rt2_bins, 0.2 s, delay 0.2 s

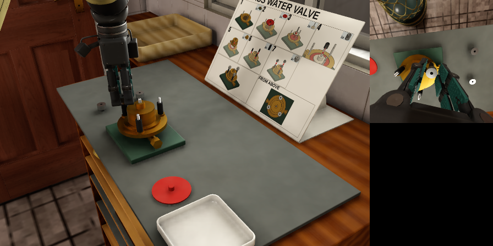R 679 44 1001, 0 0 -100, 68 73 0, 30. Camera 197 -589 1405, 63 57 -53, 65 -76 -5

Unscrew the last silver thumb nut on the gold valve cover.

0 128 128 128 128 128 43 187
